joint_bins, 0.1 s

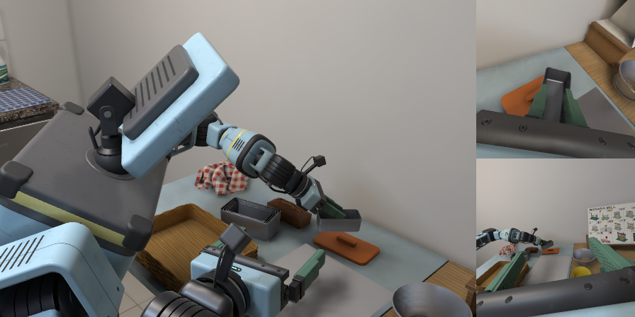R joints 49 60 27 134 -68 59 -7, 395 -263 426, 56 83 -7, 83 -55 6, 110. L joints 115 62 -95 114 -145 56 71, 626 306 142, 81 0 -59, -1 -100 -1, 27. Torso joints 387. Base. Camera 327 -813 809, 2 91 -41, 100 -2 0

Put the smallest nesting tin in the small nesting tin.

129 129 128 128 128 128 128 255 132 144 122 142 127 121 124 75 127 128 128 128
